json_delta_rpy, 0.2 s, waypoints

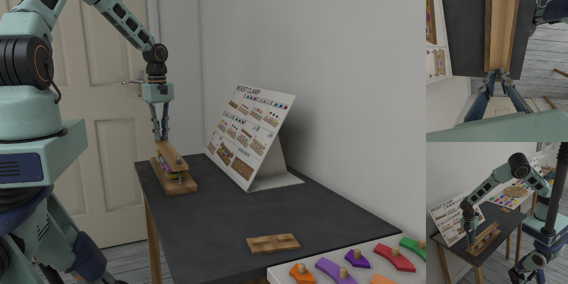R 276 440 108, 0 -1 -100, -84 -54 0, 16. Base. Camera 355 -714 386, 9 96 -26, 99 -10 -3

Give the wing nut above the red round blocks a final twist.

{"arm": {"position": {"x": -0.4, "y": 0.7, "z": 0.1}, "rotation": {"roll": 0.2, "pitch": 0.3, "yaw": -0.1}, "grip": 0.00}, "base": {"forward": -0.1, "left": 0.0, "turn_left": 0.0}}
